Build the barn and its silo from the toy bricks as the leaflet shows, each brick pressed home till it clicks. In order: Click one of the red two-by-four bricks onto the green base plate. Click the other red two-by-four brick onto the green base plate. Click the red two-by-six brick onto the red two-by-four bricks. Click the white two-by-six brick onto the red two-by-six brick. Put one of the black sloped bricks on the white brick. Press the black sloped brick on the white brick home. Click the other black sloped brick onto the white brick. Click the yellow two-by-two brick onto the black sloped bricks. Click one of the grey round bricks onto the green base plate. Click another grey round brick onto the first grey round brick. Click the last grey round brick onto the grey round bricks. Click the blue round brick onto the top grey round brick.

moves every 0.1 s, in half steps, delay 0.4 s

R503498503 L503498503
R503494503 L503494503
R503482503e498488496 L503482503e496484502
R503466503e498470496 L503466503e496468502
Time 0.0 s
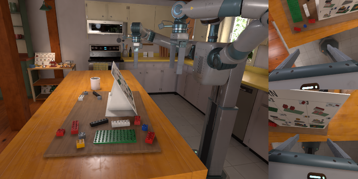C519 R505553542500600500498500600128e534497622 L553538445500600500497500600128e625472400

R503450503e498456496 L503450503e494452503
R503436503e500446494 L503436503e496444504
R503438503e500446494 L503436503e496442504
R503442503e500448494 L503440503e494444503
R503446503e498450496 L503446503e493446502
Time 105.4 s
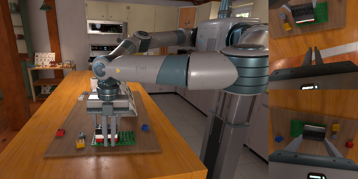C519 R472600412499600499400499490095e512506484 L482588366500600500600500509012e563514338

R504498504
hold
hold
hold
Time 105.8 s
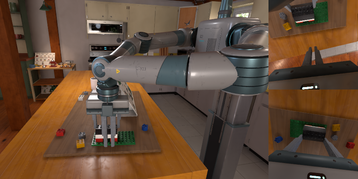C519 R472600412500600499400500491095e512507484 L482589366500600500600500509012e562514339

hold
hold
hold
R503496506500500500515
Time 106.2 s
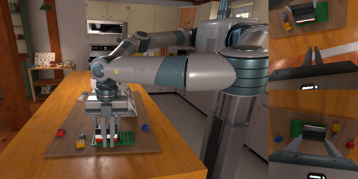C519 R472600412500600500400500491095e511506485 L482589366500600500600500509012e563514338

R503494506
R503492506
R502488504 L500498506500498500507
R503472503 L485498516
R502452507500498500494 L467500532500494500513
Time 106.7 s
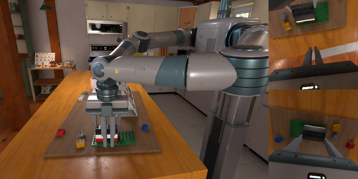C519 R473600412500600500400500491095e511506485 L482589366500600500600500509012e563514338

R490430523501496501500 L440502553500490500500
R472420548503490500486 L419504573500484500515
R449434581503486500500 L404506583499480501500
R429456612506480500492 L399508589499478501503
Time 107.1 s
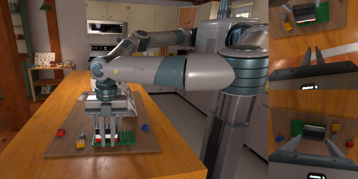C519 R473598412500600500400500491110e511505485 L481589367500600500599500510031e562514339

R419480629506476500500 L400512588499478501500
R415494636507474501492 L406518584499480501500
R418502639507472501500e474504569 L421526571499482501500
R421504642509470502492 L436534558499486501500
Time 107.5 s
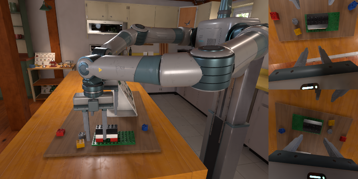C519 R467586421499600501401500485088e507496491 L467590378501600501598499519050e550515350

R427504644507468504500 L459536538497490503500
R429504647507468504491 L477532522497492503500
R434504651507466504500 L491524510
R437504651509466505492 L497514506
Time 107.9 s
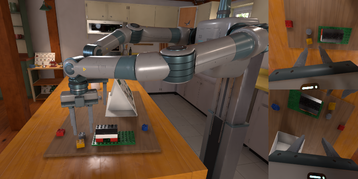C519 R452585443499600505405500470072e502494505 L451594391501600501595499530050e535517371

R441504652509466505500
R444506652509466505495
R445506654507466504500
R445506654506466505500
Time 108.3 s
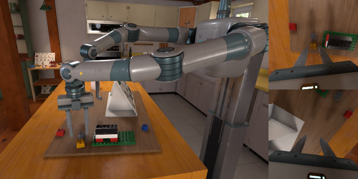C519 R439587467495600508412500452055e498493521 L446599394500600500594500535050e530519382

R445504654506468505500
R445504654506468508500
R447504652506470508500
R448506651505470507500
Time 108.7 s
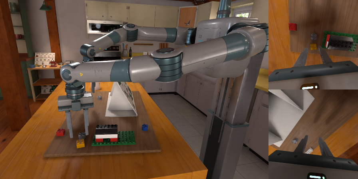C519 R429588493491599511424500435050e496493538 L446600395500600500594500535050e530520383

R448510648506472505500e511526553
R449516644504474504500e507536539
R456526628503478506500e505542527 Le492496517
R462532606503482506500
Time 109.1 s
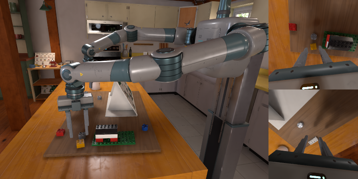C519 R419589518485598512437500422050e497494554 L446600395500600499594500535050e530520383

R476536573503488506500
R488538543502492504500 L506498500
R495528520
R500516508501498501500
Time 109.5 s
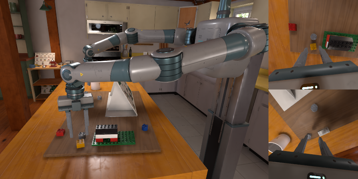C519 R410593541481598511449500414050e499498564 L446600395500600499594500535050e530520383

hold
hold
hold
hold
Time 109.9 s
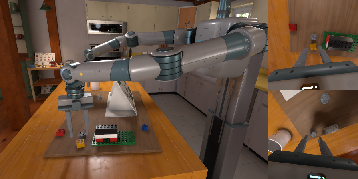C519 R407599549479597511454500411050e499504566 L446600395500600499594500535050e530519383

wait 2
R506496497 L507498498
R505496494 L508498497
hold
L506498497
hold
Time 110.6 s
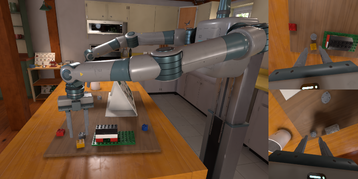C519 R407599549479597511454500411050e499505565 L446600395500600499594500535050e530519383

hold
L506500500
R506496500 L504514498
L506528497
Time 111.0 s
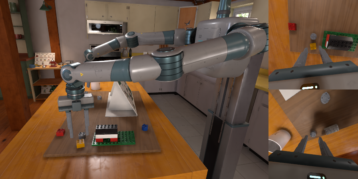C519 R407599549479597511454500411050e499505565 L446600394500600499594500535050e531519382

L506542497
L504546498
L504540498501500501500
L506530500
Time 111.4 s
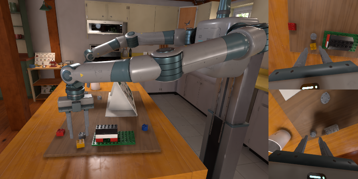C519 R407599549479597511454500411050e499505565 L446601394500600499594500535050e530520382

L506516500
hold
hold
hold
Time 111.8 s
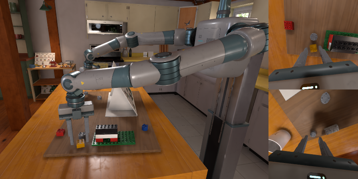C519 R407599549479597511454500411050e499505565 L446609394500600500594500535050e530524386

L506498500500500500460
L506498500500500500460
L506498500500500500460
hold
hold
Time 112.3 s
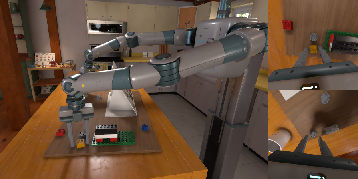C519 R407599549479597511454500411050e499505565 L446611394500600500594500535050e530525386

hold
L507492501
L507474501500502500500
L510448501500504500500
L521418506500510500500
L537396513500516500500e519452436
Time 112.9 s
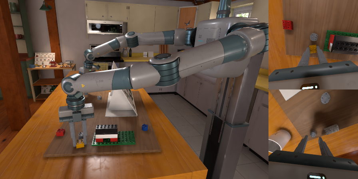C519 R407599549479597511454500411050e499505565 L446611394500600500594500535031e530525387

L563398526500522500500e528452420
L586410536501524499500
L605438545503524497500
L608460548503522497500
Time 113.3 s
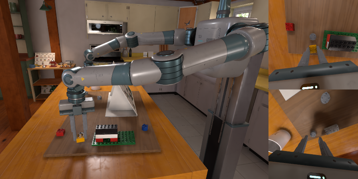C519 R407599549479597511454500411050e499505565 L447602395500600500595501531031e531522382

L598488544503520497500
L581510536500516497500
L553526525
L530532514
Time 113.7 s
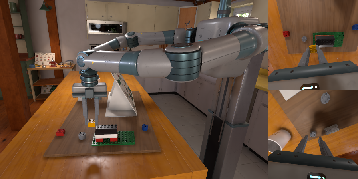C519 R407599549479597511454500411050e499505565 L460588401499600499598502518031e538515366

L513526507501502499500
L507518501
hold
hold
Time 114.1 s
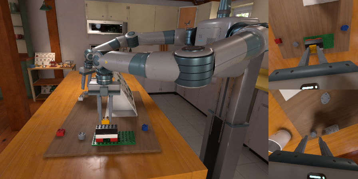C519 R407599549479597511454500411050e499505565 L472589407499600499600501510031e543517359

hold
hold
hold
hold
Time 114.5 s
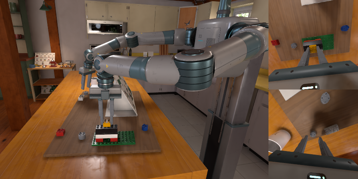C519 R407599549479597511454500411050e499505565 L473593407500600500600500509031e544519359

hold
L500498500
hold
hold
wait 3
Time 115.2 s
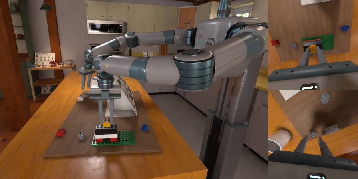C519 R407599549479597511454500411050e499505565 L473593407500600500600500509031e544519359

hold
L503500497
Le496496504
L503502497
hold
L503502500
L503502500
L503504500
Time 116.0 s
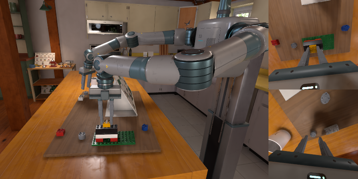C519 R407599549479597511454500411050e499505565 L473593407500600500600500509031e544519359

L503506500
L503510500
L503514500
L503518500
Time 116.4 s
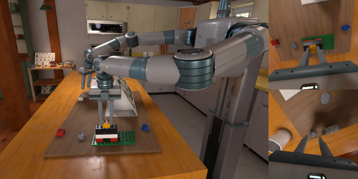C519 R407599549479597511454500411050e499505565 L473594407500600500600500509031e544518359

L503520500
hold
hold
L503510500
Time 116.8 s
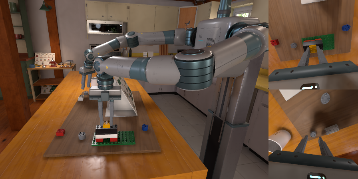C519 R407599549479597511454500411050e499505565 L473594407500600500600500509031e544519359

L503504500
hold
hold
hold
hold
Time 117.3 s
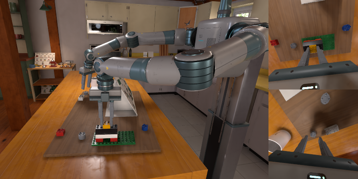C519 R407599549479597511454500411050e499505564 L473595407500600500600500509031e544519359

hold
R503514503 L503502500500502500515
R502530504 L503500500
R503544506 L503498500
R503546503 L503488500
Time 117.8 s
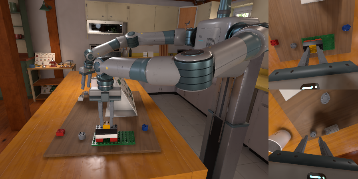C519 R407599549479597511454500411050e499505565 L473595407500600500600500509031e544519359

R506540503 L504472498
R506528500 L504452496
R506516500 L502434480
R504506498499500501460 L501426457
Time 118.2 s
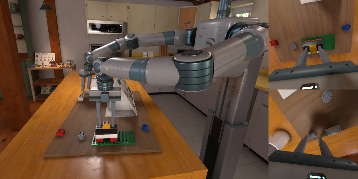C519 R406605549479597511454500411050e499508563 L473595407500600500600500509046e544519359

R506500500500500500460 L498440419
R506498500500500500460 L494460388e527474462
R507496498501500501490 L495486370e530486462
R506492497501498501490 L493500369e527492468
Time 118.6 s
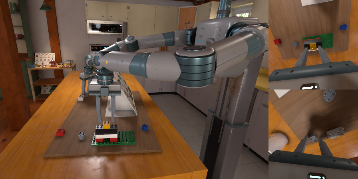C519 R407610550479597511454500411050e499513561 L473587405500600500600500508046e544516358

R506470497500496500490 L495516384e522502476
R505440494500492500500 L498526405
R509404481500482500500 L499534436
R515380463500474500500 L501534460
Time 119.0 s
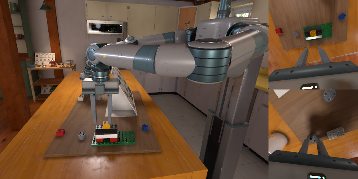C519 R407610550479597511454500411030e499513561 L472581387500600500600500509046e549511351

R525380428499466499500 L504526481
R534396398499462499500 L504514493
R540428368499458499500
R544456352500456500500
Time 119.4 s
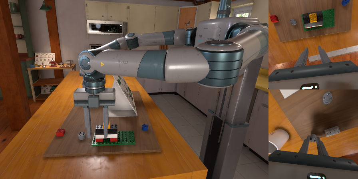C519 R407600548477597510460500408030e499507565 L471586372500600501600500508046e553512347

R545480345500452500500e486480444
R547492342500450500500e485494437
R549496344499448499500e486500433
R550496342499446499500e486508427
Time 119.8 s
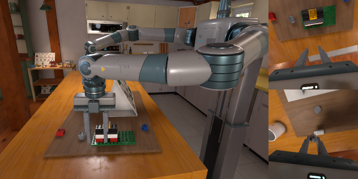C519 R412584530476597505481500402030e500494569 L471589370500600500600500509046e553514346

R549496344499444499500e485512418
R549498344500444500500e490516417
R549498344500444500500e491520410 L501498501
R549498344499442501500e492522405
